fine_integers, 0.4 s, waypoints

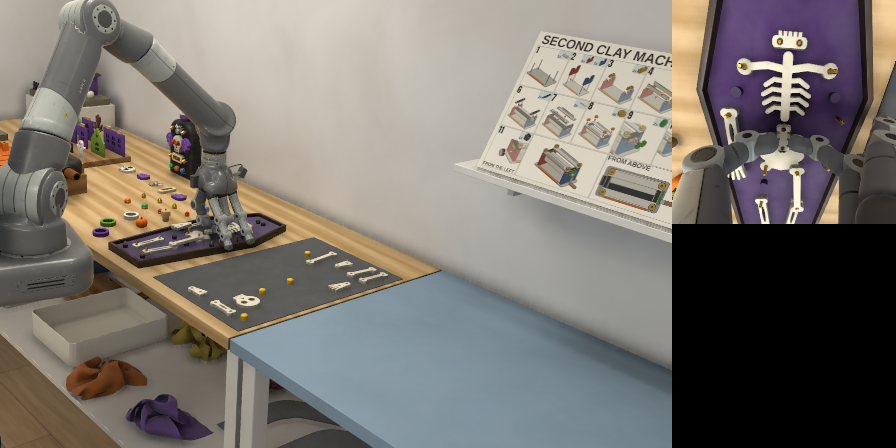R 540 213 23, 0 0 -100, 21 -98 0, 10, tips 0 -19 158, 30 117 164, 0 15 160, -30 111 168. Base. Camera -275 -1666 786, 50 80 -34, 86 -51 7
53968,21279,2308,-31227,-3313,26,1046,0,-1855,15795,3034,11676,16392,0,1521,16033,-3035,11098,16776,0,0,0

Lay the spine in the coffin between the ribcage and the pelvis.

53988,21311,1753,-31225,-3315,15,0,0,-1662,15628,3034,11700,16388,0,1125,15838,-3034,11092,16782,1,1,-2
